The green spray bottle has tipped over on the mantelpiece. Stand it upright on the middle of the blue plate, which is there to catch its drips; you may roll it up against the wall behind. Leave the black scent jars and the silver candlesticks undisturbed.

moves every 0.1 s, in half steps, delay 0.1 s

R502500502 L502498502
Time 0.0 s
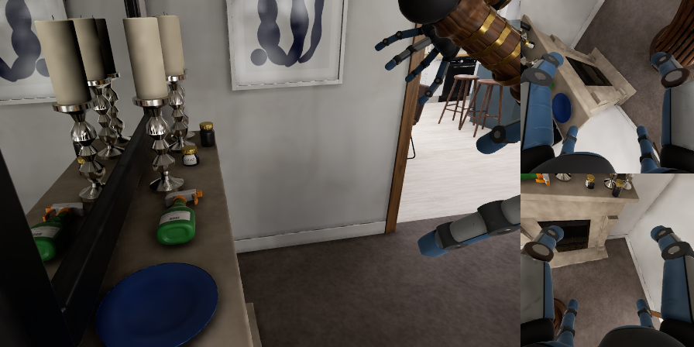C525 R606538514434571525560529575196t500390679i609500679m500609679r391500679e579489425 L565549318488581558599505513195t500610679i610500679m500390679r390500679e635548216

R498500498502498500500t500506500i494500500m500494500r506500500
R491502493506496497500t500512500i489500500m500489500r511500500
R478506485512490496500t500511500i489500500m500489500r511500500
R462508477517484493500t500509500i489500500m500489500r511500500
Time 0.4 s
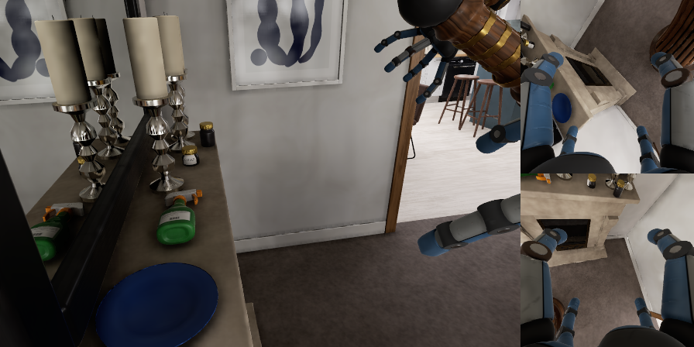C525 R604539513434571526558525577182t500399679i601500679m500601679r399500679e578491423 L565549318488581558599505513195t500610679i610500679m500390679r390500679e635548216

R453510470523480491500t500506500i489500500m500489500r511500500
R447510467525478490500t500505500i490500500m500490500r510500500
R445510467523478491500t500505500i496500500m500496500r504500500
R445510467523476491500t500506500i497500500m500497500r503500500e511530406
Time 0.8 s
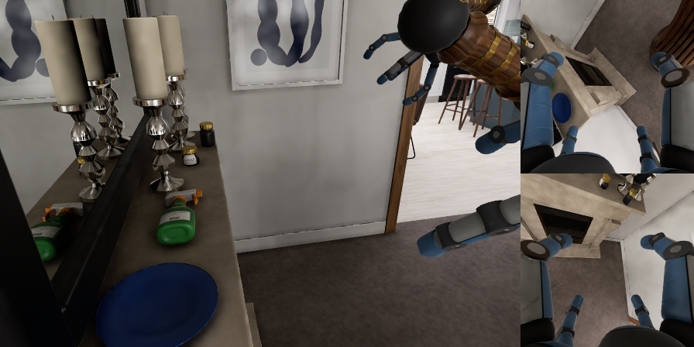C525 R592541506435571528546507588162t500408679i589500679m500589679r411500679e574501410 L564549318489581558599505513195t500610679i610500679m500390679r390500679e635548216

R445510467523474493500t500503501i490500501m500490501r510500501e520518400 L504498501
R447508465523476493500t500498500i498500500m500498500r502500500e514538415
R445508467523476491500t500502499e506556426
R441510468523474491500t500509500i490500500m500490500r510500500e505560435
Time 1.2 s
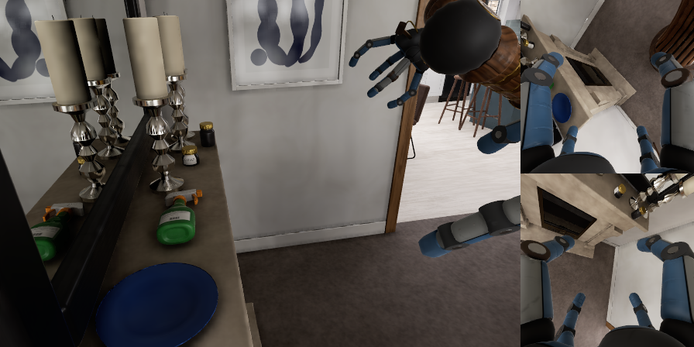C525 R579543498435570529528487595154t500410680i583500680m500584680r417500680e577508391 L565549318488581558599505513195t500610679i610500679m500390679r390500679e635548216

R441512468523474491500t500503499i502500499m500502499r498500499e520538430
R443510468521474491500e534514426
R445508465521472493500e528522439
R445506465521472493500e515542451
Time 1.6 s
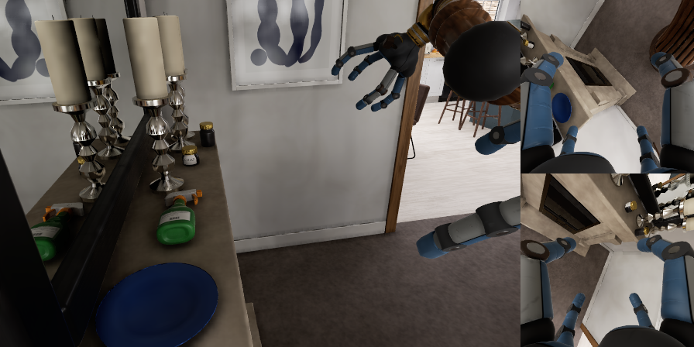C525 R565546490435570527507469595151t500414679i584500679m500584679r416500679e581515377 L564549318489581558599505513195t500610679i610500679m500390679r390500679e635548216

R441508468521474493500e510552458
R441510468521472493500e511546462
R441510468519472493500
R443510468519472493500
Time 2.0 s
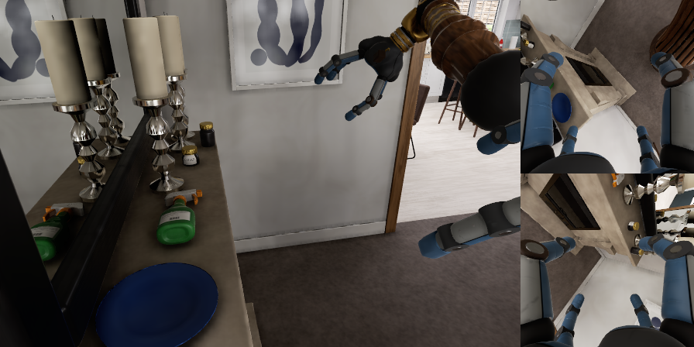C525 R552547482434570525484454587153t500413678i586500679m500586679r414500679e584524367 L564549318489580558599505513195t500610679i610500679m500390679r390500679e636548216

R443508468519472493500 L505498503
R443508468519472493500
R443510468519472493500e509534480
R443508468519470493500
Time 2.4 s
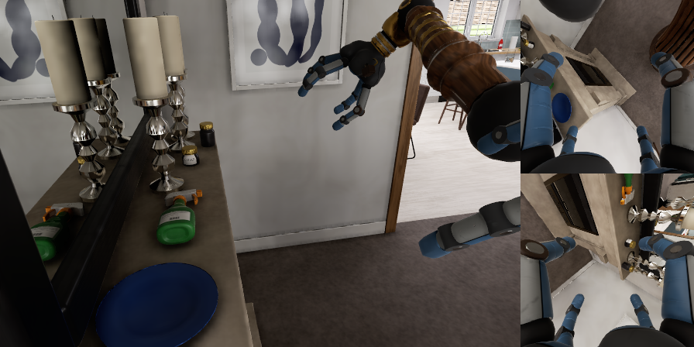C525 R538550474433571522463443574153t500413678i586500679m500586679r414500679e585533362 L565549318488580558599505513195t500610679i610500679m500390679r390500679e636548215

R443508470520470495500
R443508470520472495500
R445510469520472495500
R443510470518470495500e501526494
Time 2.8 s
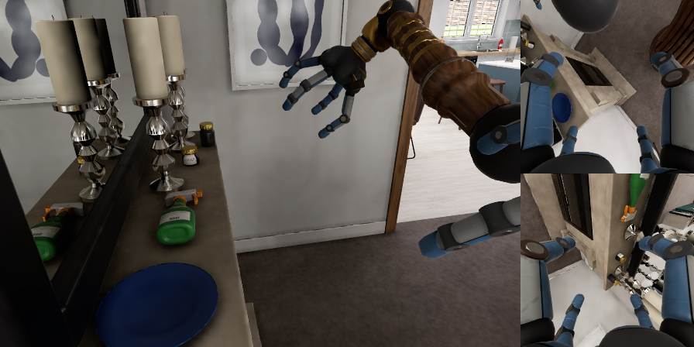C525 R524552466433572518445436554153t500413678i586500679m500586679r414500679e586540360 L565549318488580558599505513195t500610679i610500679m500390679r390500679e636548216

R445510469518470495500e500522498
R445510471518470495500e498522500
R445510471518470495500e496522503
R445510471518470495500e495524505
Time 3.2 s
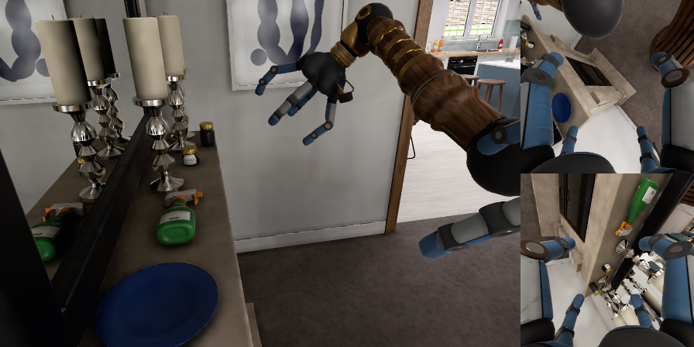C525 R511555458433573512432432530153t500413678i586500679m500586679r414500679e586545359 L565549318488580558599505513195t500610679i610500679m500390679r390500679e636548215

R447512471518470495500e491524509
R448512473518470495500e491520509
R448512473518470495500
R448514473516468496500
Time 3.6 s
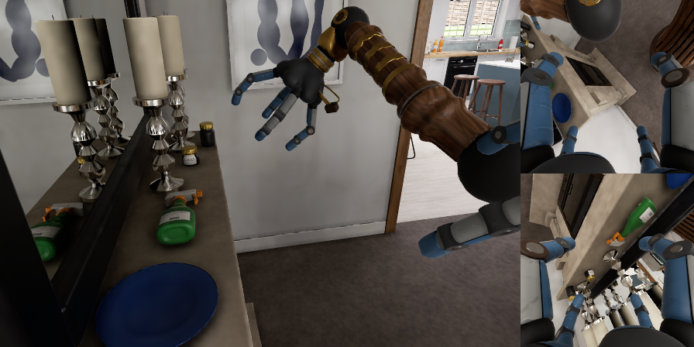C525 R499557451434575507425434503153t500413678i586500679m500586679r414500679e585549361 L565549318488580558599505513195t500610679i610500679m500390679r390500679e636548215

R448512473516468498500
R450514475516468498500
R452514475516468496500e487510520
R452514475514468496500e485504522
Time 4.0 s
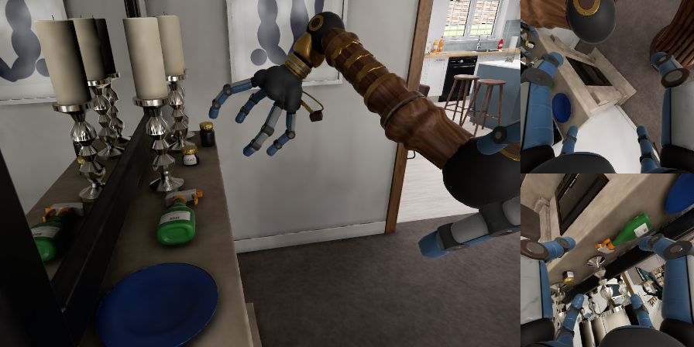C525 R488560445435576502425437479153t500413678i586500679m500586679r414500679e582553365 L565549318488580558599505513195t500610679i610500679m500390679r390500679e636548215

R452516477514470498500e485508522
R452518478514468498500e483508525
R454514478514468496500
R455516480512468496500
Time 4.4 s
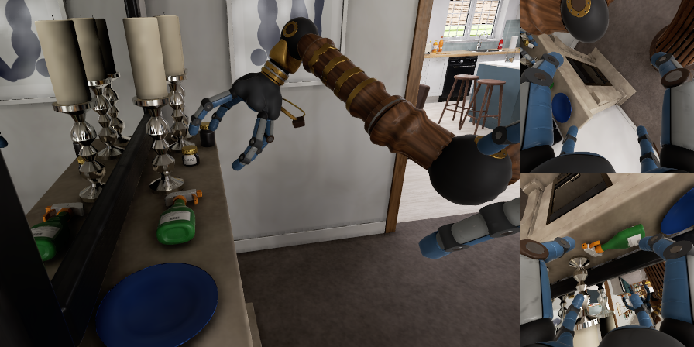C525 R475565438439579494433445451153t500413678i586500679m500586679r414500679e579554370 L565549318488580558599505513195t500610679i610500679m500390679r390500679e636548215

R457518480512466498500
R459518482510468499500
R463516483510470497500
R468514486508474499500
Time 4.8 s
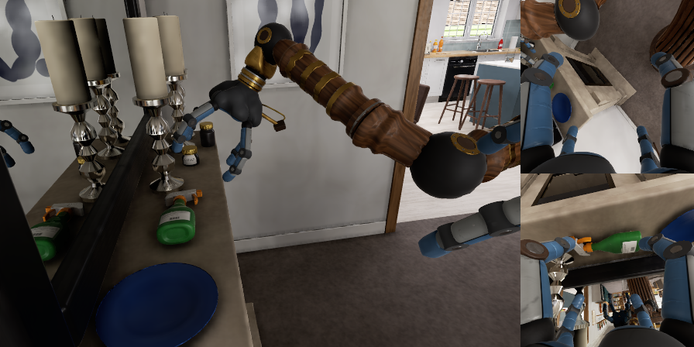C525 R465569432445582487446453431153t500413678i586500679m500586679r414500679e575555377 L565549318488580558599505513195t500610679i610500679m500390679r390500679e636548216

R477512491504480499500e489494524
R485506494502486500500
R494500499
R501502504500498502500
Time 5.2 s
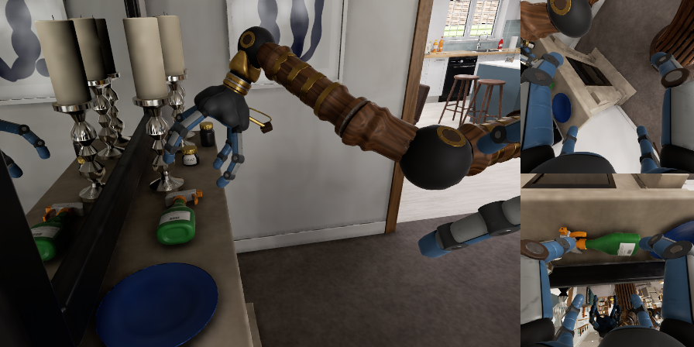C525 R460572430448584483455456422153t500413678i586500679m500586679r414500679e572553382 L565549318488580558599505513195t500610679i610500679m500390679r390500679e636548215

hold
R503498504500500500500
hold
hold
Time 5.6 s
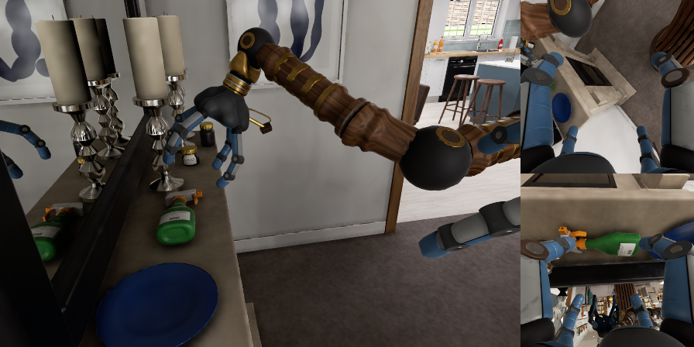C525 R460572430448584483456456421153t500413678i586500679m500586679r414500679e572554382 L565549318488580558599505513195t500610679i610500679m500390679r390500679e636548215

hold
hold
R505498505
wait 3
Rt500523501i487500501m500507500r514500501
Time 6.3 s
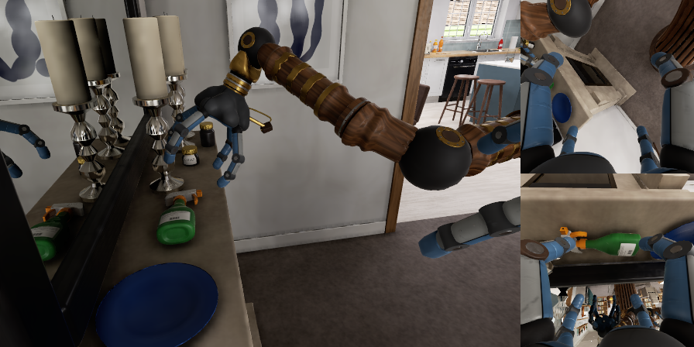C525 R460572430448584483456456422153t500413678i586500679m500586679r414500679e572554382 L565549318489580558599505513195t500610679i610500679m500390679r390500679e636548215

hold
Rt500522500i488500500m500506500r514500500
Rt500518499m500505500r512500499
Rt500515499m500505500
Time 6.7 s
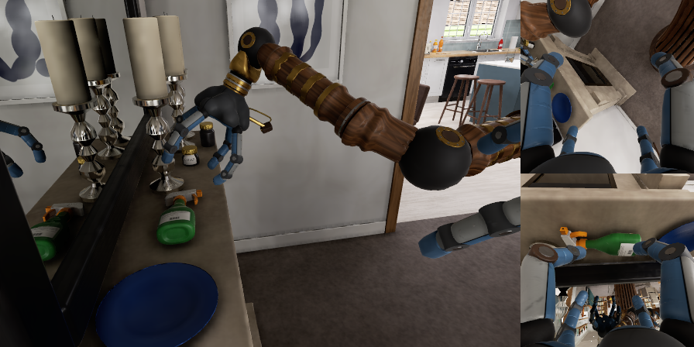C525 R460572430448584483456456422136t500437679i574500679m500593679r428500679e572554382 L565549318489580558599505513195t500610679i610500679m500390679r390500679e636548215

Rt500510500r506500500
hold
hold
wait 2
R498508500500500498500
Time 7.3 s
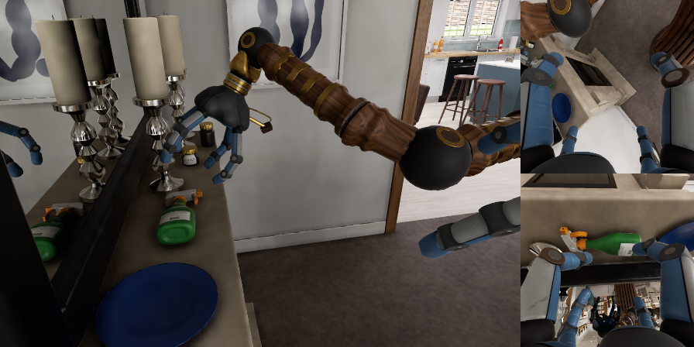C525 R460572430448584483456456422128t500450679i573500679m500597679r435500679e572554382 L565549318489580558599505513195t500610679i610500679m500390679r390500679e636548215

R490520499501500494500
R484530498500500484500
R479538497501498476500
R477544497500498472500
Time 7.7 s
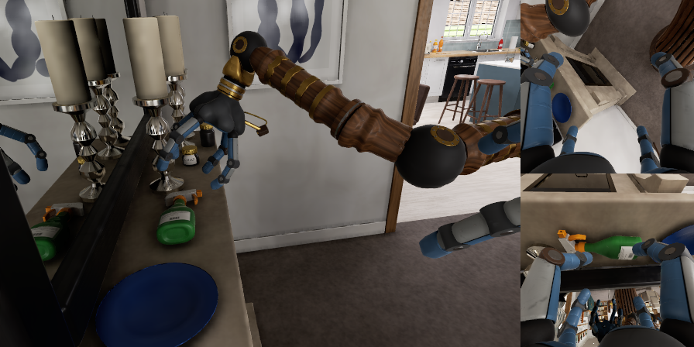C525 R458576429453587483453460421128t500450679i573500679m500597679r435500679e570554386 L565549318488580558599505513195t500610679i610500679m500390679r390500679e636548215

R477548497500498472500
R481548497501498476500
R485546494499498478500
R487546494500498484500
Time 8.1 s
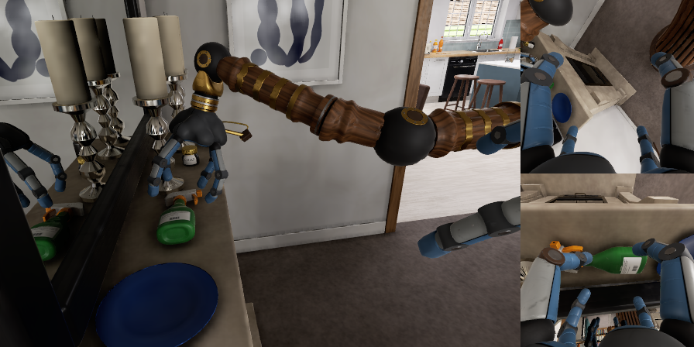C525 R453587428474595483447472420128t500450679i573500679m500597679r435500679e565549402 L565549318488580558599505513195t500610679i610500679m500390679r390500679e636548215

R489550493499498492500
R491548493498500498500
R493540495
R497530494
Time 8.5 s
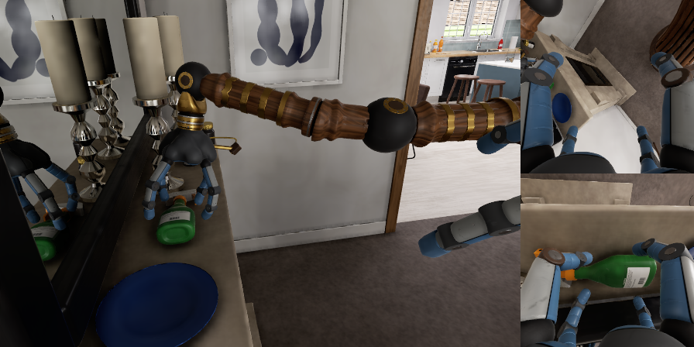C525 R450598426483597483445477420128t500450679i573500679m500597679r435500679e562549413 L565549318488580558599505513195t500610679i610500679m500390679r390500679e636548215

R502518498
R504508499
hold
hold
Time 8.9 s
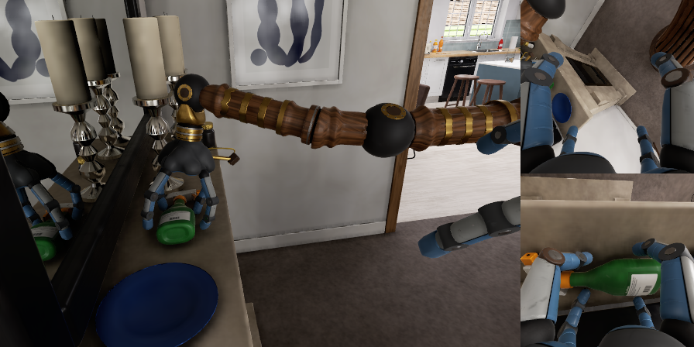C525 R449603425482597483445476420128t500450679i573500679m500597679r435500679e562551414 L565549318489580558599505513195t500610679i610500679m500390679r390500679e636548215

Rt500501500
hold
R504502501500500500500t500505500i495500500m500495500r505500500
Rt500505500
R504502501t500505500i495500500m500495500r505500500
